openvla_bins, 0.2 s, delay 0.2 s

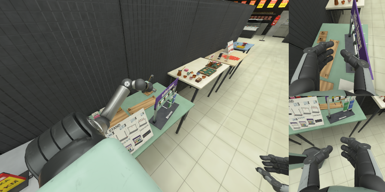R 425 252 335, -26 8 96, 89 -38 27, 21, tips 0 -20 145, 23 18 147, 0 18 146, -23 18 147. L 63 -70 825, 39 0 92, 75 58 -32, 18, tips 0 19 145, 23 -17 146, 0 -17 147, -23 -17 147. Base. Head 44 41. Camera 891, 0 -76 -66

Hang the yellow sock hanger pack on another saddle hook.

128 128 128 128 128 128 43 128 128 128 128 128 128 128 128 128 128 128 128 91 137 137 125 131 126 37 128 128 128 128 128 128 128 128 128 128 128 128 128 128 128 128 128
